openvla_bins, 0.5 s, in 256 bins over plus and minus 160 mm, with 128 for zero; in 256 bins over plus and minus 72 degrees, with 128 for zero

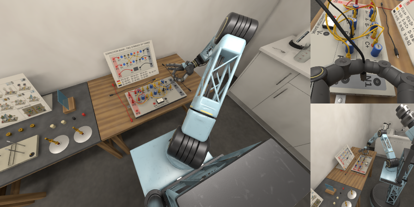R 160 -215 979, -82 54 20, -44 -81 39, 0, tips 0 -8 157, 30 126 155, 0 10 159, -30 127 155. Base. Camera 789, 0 -56 -83

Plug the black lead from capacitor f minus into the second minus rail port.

137 150 115 118 132 125 0 128 128 128 128 128 128 128 128 128 128 128 128 128 128 128
